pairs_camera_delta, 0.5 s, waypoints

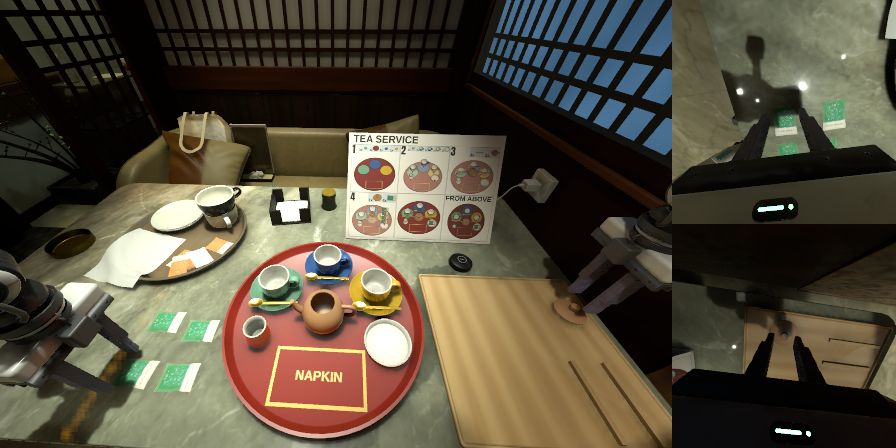R 517 153 504, 0 75 66, -5 66 -75, 36. L -397 256 439, 0 75 66, 5 -66 75, 55. Base. Camera 515, 0 -75 -66

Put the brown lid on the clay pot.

R: position x=-1 y=+21 z=+18 rotation rx=+0.2 ry=+0.1 rz=-0.2 | L: position x=+0 y=+0 z=+0 rotation rx=+0.0 ry=+0.0 rz=+0.0 | base forward=+0 left=+0 turn_left=+0.0
